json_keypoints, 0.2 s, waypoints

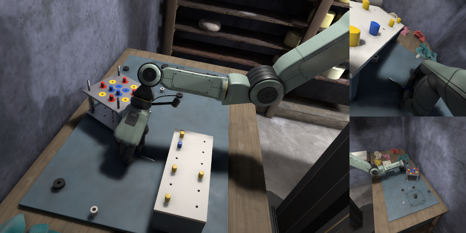R 688 199 890, 0 0 -100, 22 97 0, 1, tips 22 40 128, 25 68 131, 8 52 88, -14 49 78. Base. Camera 547 664 1493, 5 -75 -66, -98 -17 12
{"arm": {"points": [688.2, 199.0, 1010.4, 685.3, 189.0, 890.4, 690.0, 209.4, 890.4], "thumb": [22.2, 40.3, 128.4], "index": [24.5, 68.1, 130.5], "middle": [8.3, 52.3, 88.2], "ring": [-13.7, 48.6, 78.1]}, "base": [0.0, 0.0, 0.000]}

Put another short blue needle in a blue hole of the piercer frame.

{"arm": {"points": [688.2, 199.0, 1025.4, 685.4, 189.4, 905.4, 689.9, 209.0, 905.4], "thumb": [23.2, 44.3, 127.4], "index": [25.5, 64.1, 129.5], "middle": [8.3, 51.9, 81.5], "ring": [-13.6, 48.6, 72.4]}}
